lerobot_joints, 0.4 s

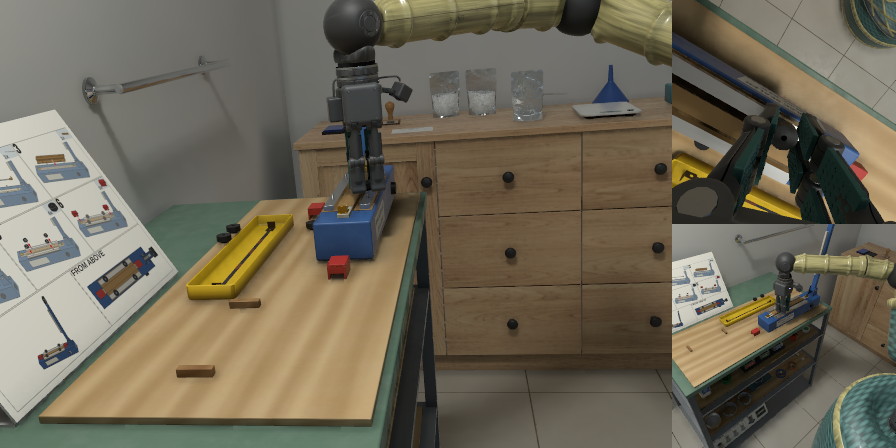R joints 114 36 77 98 109 89 -150, 751 -106 112, 0 0 -100, -49 87 0, 21. Torso joints 422. Base. Camera 331 888 353, 42 -87 -28, -91 -41 -10
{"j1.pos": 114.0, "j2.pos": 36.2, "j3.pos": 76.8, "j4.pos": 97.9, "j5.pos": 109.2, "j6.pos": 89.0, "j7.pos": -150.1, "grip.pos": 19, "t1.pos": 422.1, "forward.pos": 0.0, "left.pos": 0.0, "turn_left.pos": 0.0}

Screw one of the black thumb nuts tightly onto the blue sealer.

{"j1.pos": 114.7, "j2.pos": 36.0, "j3.pos": 74.8, "j4.pos": 98.3, "j5.pos": 109.6, "j6.pos": 87.3, "j7.pos": -134.3, "grip.pos": 11, "t1.pos": 422.2, "forward.pos": 0.0, "left.pos": 0.1, "turn_left.pos": 0.0}
